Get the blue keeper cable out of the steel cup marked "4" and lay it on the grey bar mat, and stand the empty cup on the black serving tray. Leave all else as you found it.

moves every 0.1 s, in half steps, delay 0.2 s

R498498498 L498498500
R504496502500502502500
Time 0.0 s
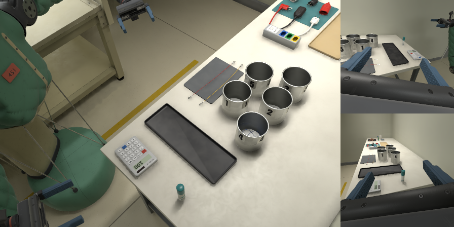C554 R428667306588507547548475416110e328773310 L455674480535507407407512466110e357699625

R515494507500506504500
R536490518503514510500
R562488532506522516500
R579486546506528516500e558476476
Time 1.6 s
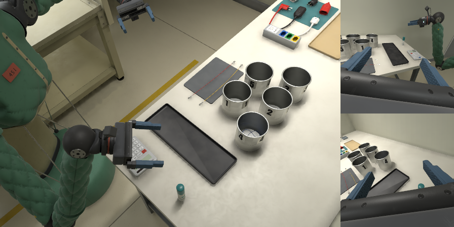C554 R483674349595530505506497400110e373766324 L455674480535507407407512466110e357698625

R553530549502506504500e517466450
R544524540502504504500e505428373
R540524534502502504500e506394345
R546532537500502504500e519370347
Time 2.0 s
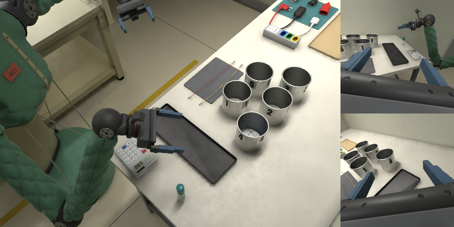C554 R496681360594534500501499400110e378760317 L455674480535507407407512466110e357698626

R555538543501502506500e534352362
R563542544503500506500e547348393
R567546541503500506500e555360430
R572552537503500508500e559384464 L496498500
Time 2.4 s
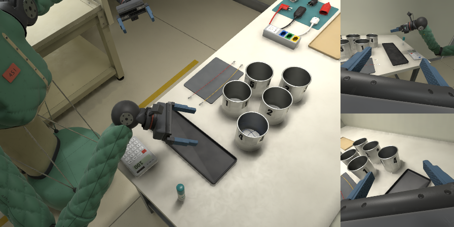C554 R508689370593537498498499400110e384732290 L455674480535507407407512466110e357699626

R580554534501500508500e564414495
R584556532501500508500e560450520
R583556524501498508500e552486539
R574548515503498506500e543504542
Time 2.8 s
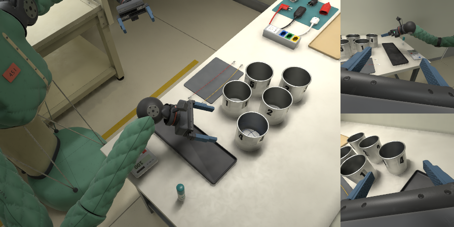C554 R524701377591541497497499400110e396714287 L455674480535507407407512466110e357699625

R555534506502500504500 L496496498
R532518501500500502500
R512504499
hold
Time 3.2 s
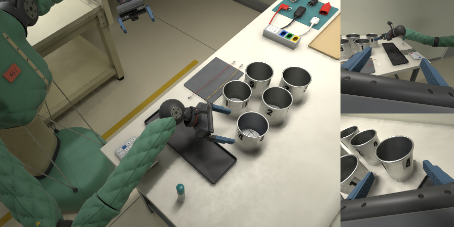C554 R537709379590544498497500400110e402714292 L455674480535507407407512466110e357698626

hold
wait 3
R496494496
R495494494
hold
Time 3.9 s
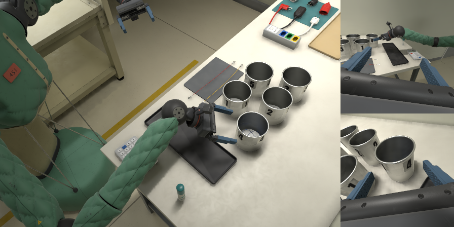C554 R537709379590544498498500400110e402714293 L455674480535507407407512466110e357698626

hold
R498496498 L498498500
hold
R502498500
R510502499
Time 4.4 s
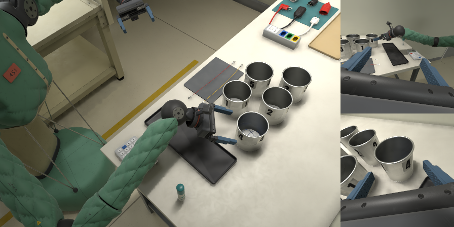C554 R537709379590544498498500400110e402714292 L455674480535507407407512466110e357698626

R522508500
R538516500502500502500
R546522499
R548522499
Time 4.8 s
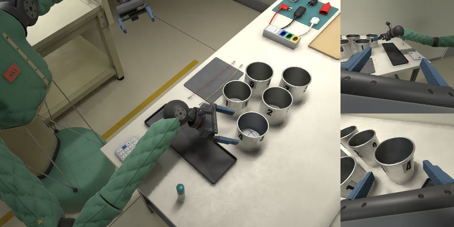C554 R540710379590544498498500400110e404715295 L455674480535507407407512466110e357698626

R544520497
R542518498e523500528
R534516501e521498524
R524510498
